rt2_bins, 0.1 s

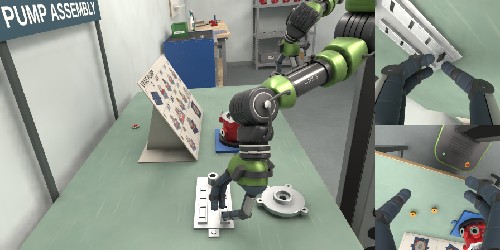R 160 -194 1000, 0 0 -100, -47 88 0, 82, tips 0 -51 145, 12 49 146, -12 49 146. L 373 451 891, 47 -2 -88, -61 72 -34, 11, tips 0 15 146, 12 -13 146, -12 -14 147. Base. Camera 328 933 1319, 20 -89 -41, -98 -18 -9

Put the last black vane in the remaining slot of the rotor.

0 128 128 128 128 128 128 87 128 128 128 128 128 128 128 128 128 128 128 128 128 128 128 233 128 128 128 128 128 128 128 128 128 128 128 128
